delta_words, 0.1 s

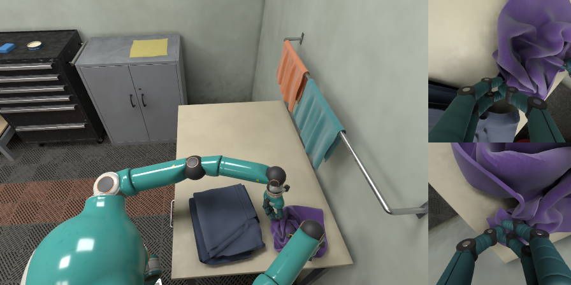R 365 971 319, 27 96 7, 30 -16 94, 0, tips 0 -2 144, 12 11 146, -12 0 146. L 239 942 448, 10 98 -16, 56 -19 -81, 0, tips 0 6 144, 12 -3 146, -12 3 144. Base. Camera 1802, 0 74 67, 100 0 0

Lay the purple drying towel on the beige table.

R left 6 up 17 near 1 tipaway 0t500521487i500483493m500484491 L right 0t500481489i500516492m500511494 B500500500
